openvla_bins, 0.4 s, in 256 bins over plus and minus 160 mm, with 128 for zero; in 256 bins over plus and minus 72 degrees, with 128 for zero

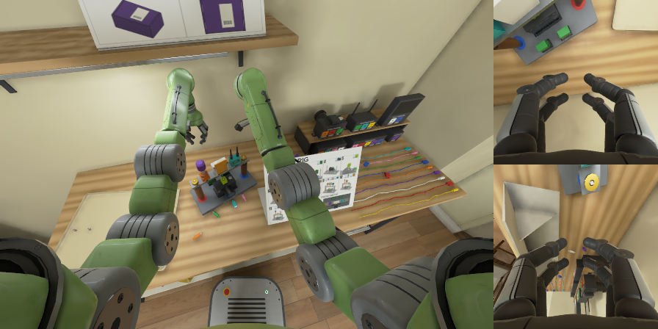R 72 -103 708, 25 50 83, -39 -73 56, 23, tips 19 -20 147, 18 19 147, -18 20 147, -18 -20 147. L -222 -114 774, 0 63 78, -100 5 -4, 23, tips 18 20 147, 18 -20 146, -18 -20 146, -18 19 146. Base. Head 0 52. Camera 1622, 0 -61 -79

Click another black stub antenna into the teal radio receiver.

done
